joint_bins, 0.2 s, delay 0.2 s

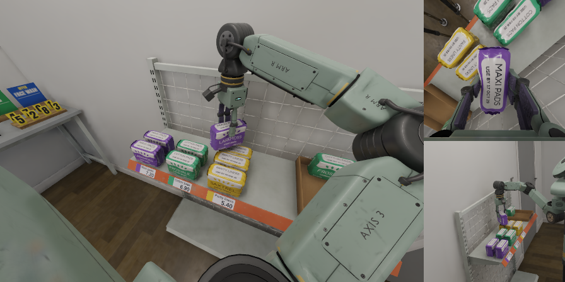R joints 31 118 -68 100 -58 104 -64, 609 197 176, 0 0 -100, 62 79 0, 47. Torso joints 618. Base. Camera 229 42 457, 66 38 -65, 50 -87 0

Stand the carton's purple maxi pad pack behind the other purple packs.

93 126 118 104 119 131 165 97 129 128 128 128
